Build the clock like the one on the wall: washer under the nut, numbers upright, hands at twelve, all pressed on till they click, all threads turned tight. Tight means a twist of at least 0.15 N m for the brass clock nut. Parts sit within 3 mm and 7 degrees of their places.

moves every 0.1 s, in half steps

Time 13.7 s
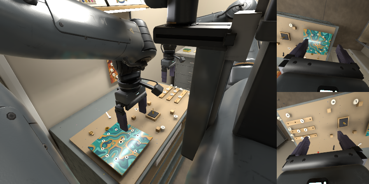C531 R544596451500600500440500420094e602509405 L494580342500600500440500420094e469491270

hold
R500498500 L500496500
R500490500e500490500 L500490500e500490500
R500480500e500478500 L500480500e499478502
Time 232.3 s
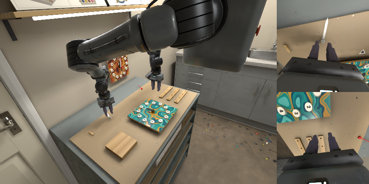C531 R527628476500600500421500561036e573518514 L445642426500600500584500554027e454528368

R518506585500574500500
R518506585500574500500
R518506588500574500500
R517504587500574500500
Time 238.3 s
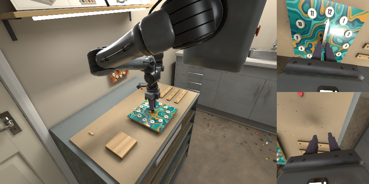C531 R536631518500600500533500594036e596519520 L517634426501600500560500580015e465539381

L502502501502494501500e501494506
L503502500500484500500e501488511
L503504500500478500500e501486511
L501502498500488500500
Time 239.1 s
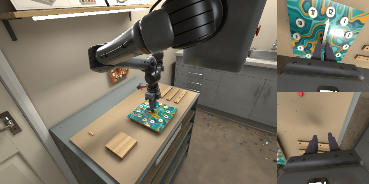C531 R536631518500600500533500594036e597519520 L517634426500600500558500582015e465536383

L500506500500504500500
L500504500
hold
hold
L500508500
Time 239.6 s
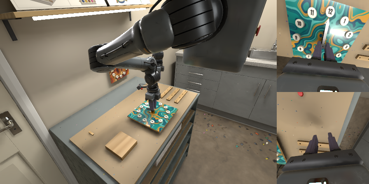C531 R536631518500600500533500594036e596519520 L517635426500600500558500581015e465536383

L500514500
L500510500
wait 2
L500502500500500500510
L500502500500500500507
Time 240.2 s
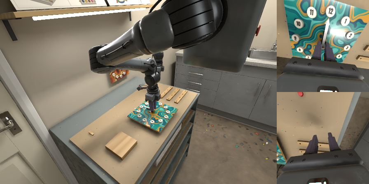C531 R536631518500600500533500594036e596519520 L517637426500600500558500581015e466537383

hold
L500502500
L500498500
L500488500
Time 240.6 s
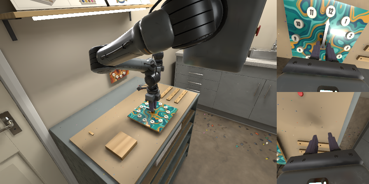C531 R536631518500600500533500594036e596519520 L517637426500600500558500581022e466537383

L500478500
L500484500
L500496500
hold
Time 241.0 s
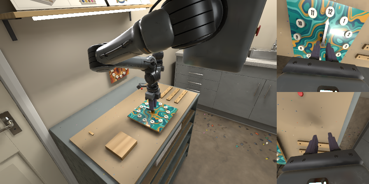C531 R536631518500600500533500594036e596519520 L517634426500600500558500581022e465536383

L500502500500500500488
hold
L500500500
hold
hold
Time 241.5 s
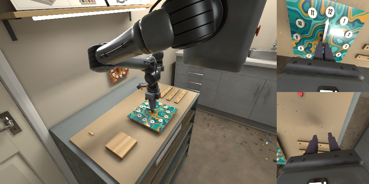C531 R536631518500600500533500594036e596519520 L517634426500600500558500581009e465536383

hold
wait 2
L500510500
L500522500
L501526498
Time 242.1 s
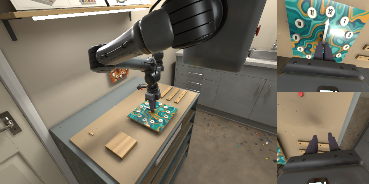C531 R536631518500600500533500594036e596519520 L517635426500600500558500581009e465536383

L501532498
hold
L500534497
hold
hold
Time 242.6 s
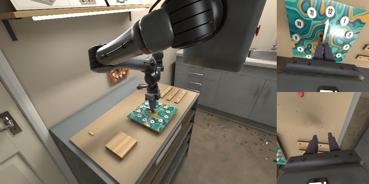C531 R536631518500600500533500594036e596519520 L517635426500600500559500581009e465537383

R503500500 L503500500500500500500
hold
L502502501
hold
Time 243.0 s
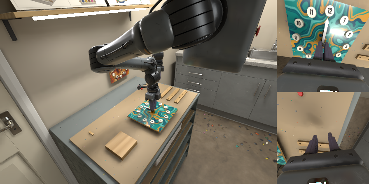C531 R536631518500600500533500594036e597519520 L517635426500600500558500581009e465537383

hold
R474506500500516500491 L500494500
R445514501500536500500 L498484499500500500526
R413520498500554500500 L492466494
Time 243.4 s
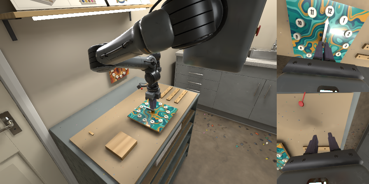C531 R528633518500600500550500587036e591521519 L517633426500600500558500581009e465536383

R395526498500568500500 L486456483e477456494
R383526497500574500500 L463466454e460446470
R388526498500572500500 L442484423e448462431
R414528497502558501500 L432500407
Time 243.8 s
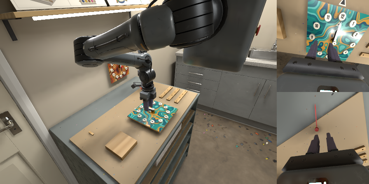C531 R504639517500600499587501549027e568530509 L508627414500600500559500581035e457527375

R449528499503540500500 L431506404e452494382
R477518502503520500500 L431508404
L429510404
R500500503 L429508407
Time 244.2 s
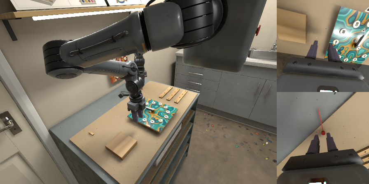C531 R499642517500600500593500537027e560534503 L492628393501600500558500581035e448524348

L430508406
L429508404
L429508404e513470375
L430508406e520466382
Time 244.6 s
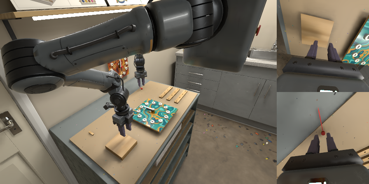C531 R499642517500600500593500537027e561534503 L477630372501600500558500581035e448519320

L434508411e530476392
L447506430e531488416
L466504451
L481502476
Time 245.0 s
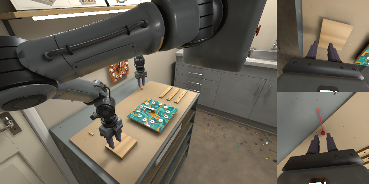C531 R499642517500600500593500537027e561534503 L467631358501600500558500581035e454515301

hold
hold
hold
R500520500
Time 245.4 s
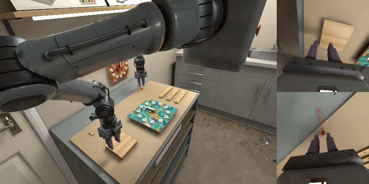C531 R499642518500600500593500537027e560534503 L466631358501600500558500581035e455515300

R502540501
R501544498498500499500
R500532500
R500518500
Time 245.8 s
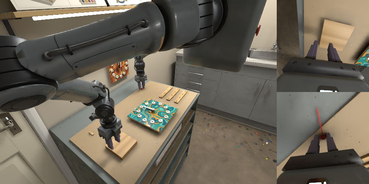C531 R500650517501600499593500537027e557539498 L466631358501600500558500581035e455515300

hold
hold
R499500502500500500473
hold
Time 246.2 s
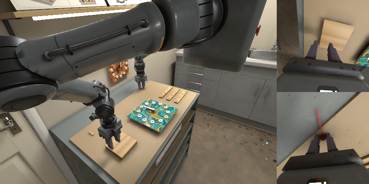C531 R499651518501600500593500537027e556539497 L466631358501600500558500581035e455515300

R500500500
hold
hold
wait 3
R502480491
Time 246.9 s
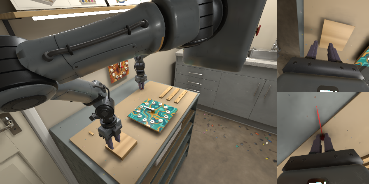C531 R499651517501600500593500537015e556539497 L466631358501600500558500581035e455515300

R505460478500496500500
R512458448500494500500
R517468410499492502500
R521476390500490500500
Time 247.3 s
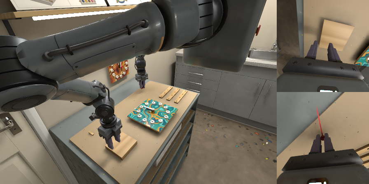C531 R502643506500600500591500541015e565535505 L466631358501600500558500581035e455515300

R522480389498490499500
R522482386498490499500
R524482387500490500500e497502497
R521482387500490500500
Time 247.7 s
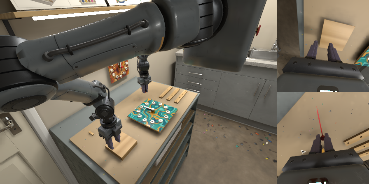C531 R507638481500600500588500548015e567536506 L466631358501600500558500581035e455515300

R520482389498492499500
R522482386498492499500
R521480387500490500500e466508475
R521482387500490500500e451492472
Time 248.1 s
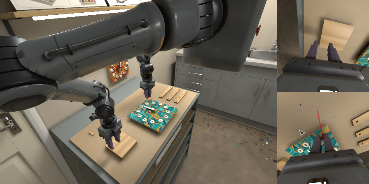C531 R511634456500600500584500554015e562538502 L466631358501600500558500581035e455515300

R521482390498490499500e438482464
R520482392498490499500e434480458
R519484399500492500500e432476451 L500500500
R517494423500494500500e447486454
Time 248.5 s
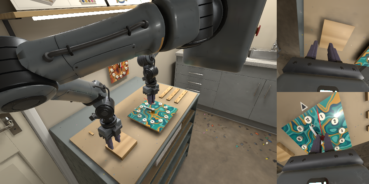C531 R516630432500600500580500559015e547533493 L466631358501600500558500581035e455515300

R511506452498494499500
R505512478
R501512493
R498508499
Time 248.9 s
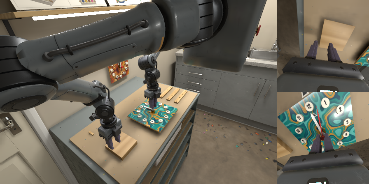C531 R517632426500600499579500562015e544534488 L466631358501600500558500581035e455515300

hold
hold
hold
R500504503
R500506503502498501500
